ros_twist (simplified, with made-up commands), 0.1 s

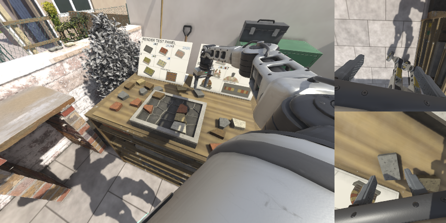R 466 -592 80, 0 0 -100, 35 94 0, 61. L 330 400 359, 0 0 -100, 33 -94 0, 110. Base. Head -37 47. Camera 103 -48 498, 54 -41 -73, -60 -80 0

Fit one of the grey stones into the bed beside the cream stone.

right_twist: {linear: {x: 0.002, y: 0.001, z: -0.112}, angular: {x: 0.00, y: 0.00, z: 0.00}}
right_gripper: {position: 0.061}
left_twist: {linear: {x: 0.000, y: 0.000, z: 0.000}, angular: {x: 0.00, y: 0.00, z: 0.00}}
left_gripper: {position: 0.110}
cmd_vel: {linear: {x: 0.000, y: 0.000}, angular: {z: 0.00}}
head: {pan: 0.00, tilt: 0.00}
